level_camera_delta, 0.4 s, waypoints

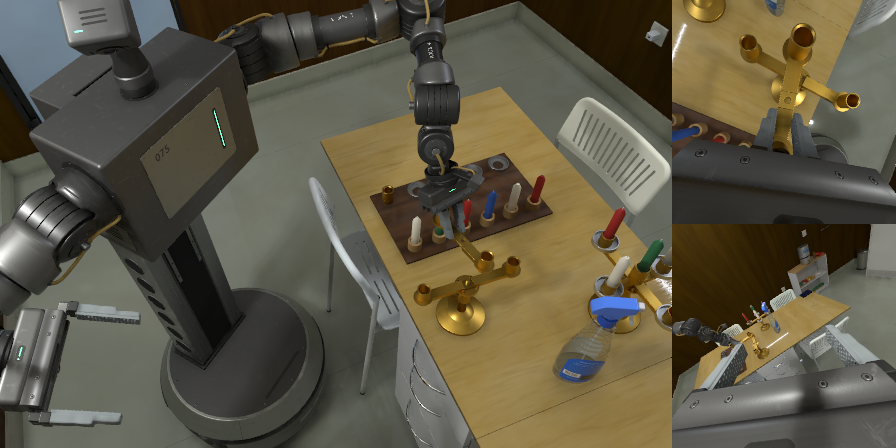R -297 616 283, 95 30 3, -2 16 -99, 110. L 200 971 742, 23 90 -37, -84 -1 -54, 22. Camera 1195, -5 78 62, 100 6 0

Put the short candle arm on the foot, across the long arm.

R499500500500500500500 L474532453499529498478
